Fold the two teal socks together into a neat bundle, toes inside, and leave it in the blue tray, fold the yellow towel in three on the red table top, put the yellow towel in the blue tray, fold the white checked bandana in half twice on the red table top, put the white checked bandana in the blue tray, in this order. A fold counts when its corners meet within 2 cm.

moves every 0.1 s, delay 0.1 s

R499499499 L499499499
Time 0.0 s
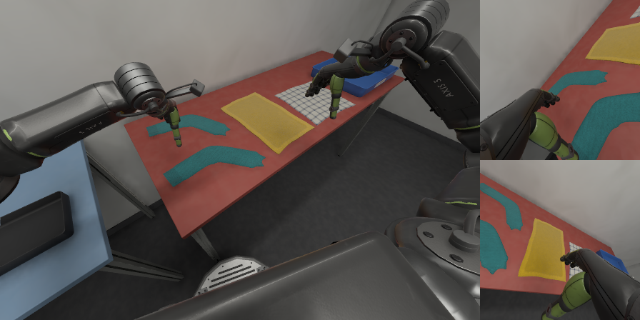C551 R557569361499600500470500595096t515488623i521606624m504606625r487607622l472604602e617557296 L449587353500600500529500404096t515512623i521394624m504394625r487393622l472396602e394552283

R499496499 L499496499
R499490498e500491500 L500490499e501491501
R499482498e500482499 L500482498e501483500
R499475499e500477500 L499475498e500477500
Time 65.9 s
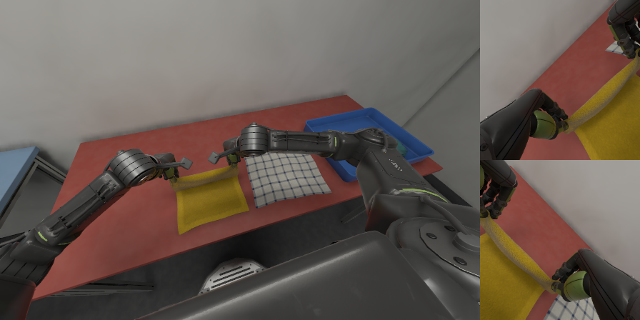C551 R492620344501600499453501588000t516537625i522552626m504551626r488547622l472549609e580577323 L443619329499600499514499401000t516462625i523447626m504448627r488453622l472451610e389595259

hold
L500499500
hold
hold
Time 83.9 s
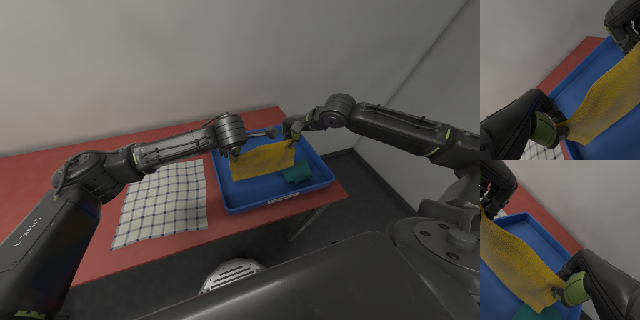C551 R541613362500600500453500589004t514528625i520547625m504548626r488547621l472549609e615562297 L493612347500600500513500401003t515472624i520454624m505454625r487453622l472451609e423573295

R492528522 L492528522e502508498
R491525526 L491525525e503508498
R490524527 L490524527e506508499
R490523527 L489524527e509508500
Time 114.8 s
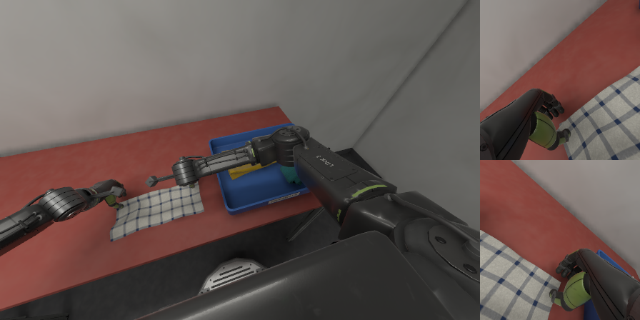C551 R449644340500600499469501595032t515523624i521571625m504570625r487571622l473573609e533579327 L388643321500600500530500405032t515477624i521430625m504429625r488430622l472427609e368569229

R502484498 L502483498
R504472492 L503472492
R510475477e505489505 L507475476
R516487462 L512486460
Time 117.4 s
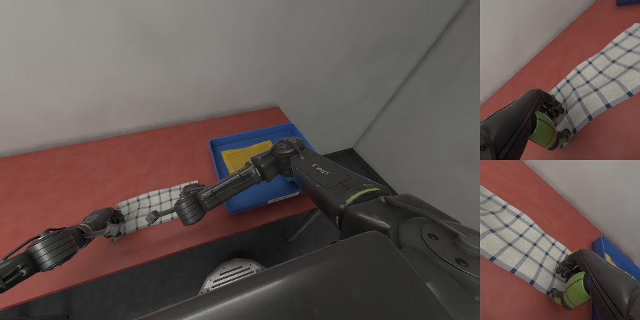C551 R455649318499600501469498595024t515529623i521568624m504568624r487566622l472568609e532586325 L393649298500600502530502405031t515477624i521431625m504430625r488430622l472427609e367565214

Rt500501500i500498500l500498500 Li500498501
Rt500497501m500499501r500498500l500497500
Rt499496501i500500501r500498500l500497500 Li501497501m501499501
Rt500496501
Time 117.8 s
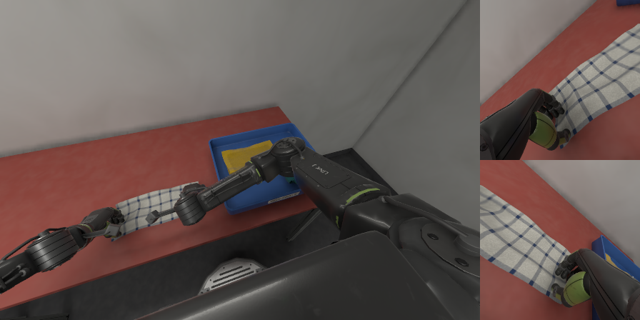C551 R455649318499600501469498595018t516532623i521565624m504566624r487564622l472565609e532586325 L393649298500600502530502405031t515477624i521432625m504431625r488430622l472427609e367565214

Rr500498500 Li501496501m500498501
Rt500498501l500499500
L502503497499500500500
Li500495500
Rr500499500l500499500
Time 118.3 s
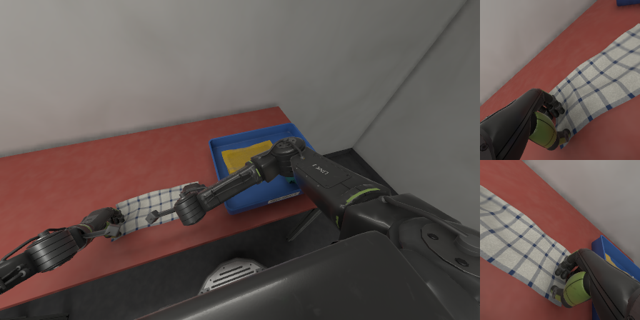C551 R455649318499600501469498595020t516530624i521565625m504566624r487561622l472563609e532586325 L393648298499600502530502405032t515477624i521430626m504430626r488430622l472427609e367564214

hold
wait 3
L501503499500500500500
R502503498 Li500498501m500499500
hold
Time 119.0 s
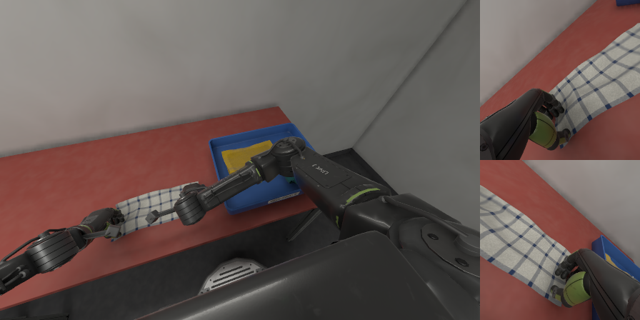C551 R455649318499600501469499595020t516530624i521565625m504566624r487560622l472562609e532586325 L393649298499600503530503405032t515477624i521428625m504430625r488430622l472427609e367565214

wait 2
R502503499t500501500i500499500m500499501 Lt500496500i500505500m500504500r500506500l500505500
R501503500500500500500t500507498i500496499m500497500 L501503500i500506500m500505500
R501503501t501514496i500492498m500495499 L500503501t500496500i500506500m500505500r500506500l500505500
R501503501t501517495i500491498m500495499r500499500l500499500 L500503500t500496500i500506500m500505500r500506500l500505500
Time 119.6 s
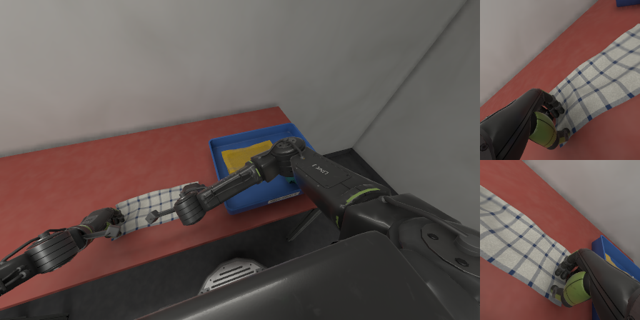C551 R455649318499600502469498595015t516533623i520563624m504563624r487560622l472562609e532586325 L393648298499600503530503405026t515474624i521432626m504433625r488435622l472431609e367565214

R501503501 L500503500i500506500m500505500r500506500l500505500
R501502502t501509497i500495499m500497500r500498500l500498500 L500503500t500496500i500506500m500505500r500506500l500505500
R501502501i500496499m500497500r500497500l500497500 L501503500t500496500i500506500m500505500r500506500l500505500
R501503502t500506498i500495499 L501503500t500496500i500507499m500505500r500506500l500505500
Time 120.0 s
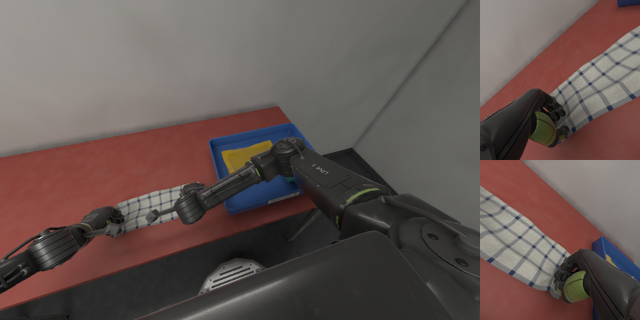C551 R454649319499600502469498595000t517544620i521557623m504559623r487559622l472561609e532586325 L393648299499600503530503405016t515470624i521438626m504439625r488442622l472437609e367565214

R501503503t500507498m500498500r500498500l500498500 L500503500t500496500i500507499m500505500r500506500l501505500
R501503503i500495499m500498500r500498500l500498500 L500503501t500495500i500506500m500505500r500506500l501505500
R501503503t500508497i500495499 L500503501t500495500i500505500m500505500r500506499l500505500
R501503503t500509496i500494498m500498500r500498500l500498500 L500503501t500494500i500506500m500505500r500505499l500505500
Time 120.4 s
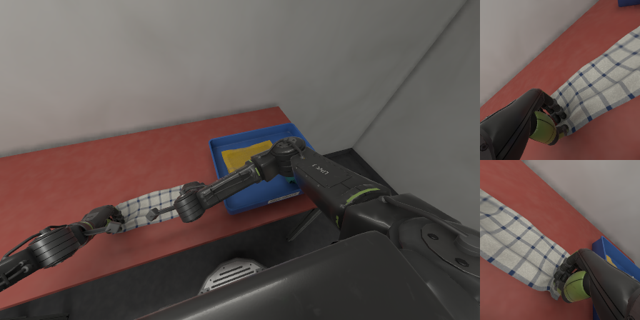C551 R454649320499600502469498595000t517544621i521555623m504556623r487556622l472558609e532586325 L392648300499600503530503405008t515468625i521445626m504445626r487449622l473444609e367565215

R501503503m500498500 L499503502t500498500i500507499m500506500l500505500
R501503503r500498500 L499504502t501498499i500507498m500506499l500505500
R501503503m500499500 L499503501t501494498i500504498m500504499
Rl501499500 L500503500t501483496i499505498m500502498
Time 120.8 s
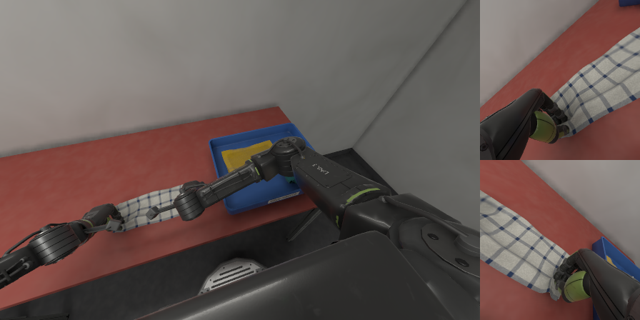C551 R454650321499600502469498595000t515546620i521554623m504554623r487554622l472556609e532586325 L392648301500600502530502405005t515470626i521451625m504450626r487453621l472450609e367566216

Ri499495499 Lt502476493i499508497m500503498
Lt503472491i499511496m501505497
Rt502508498
Rm500499500
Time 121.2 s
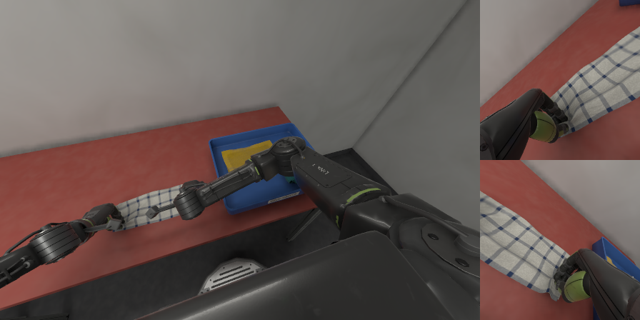C551 R453649321499600502469498595000t515545620i520553623m504554623r487553622l473555609e532586325 L392648302500600502530502405001t515466625i522451625m504449625r487453621l472451609e367566216

Rt502509497i500495498r500499500l500499500 Li497511495
Rt502510496i500494498m500498500 Lm500506497
R503502501t502509496i500495498m500499500 Lt503475491
R503500500t502499500i500502500m500505501r500506501l499506501 Lt503475491
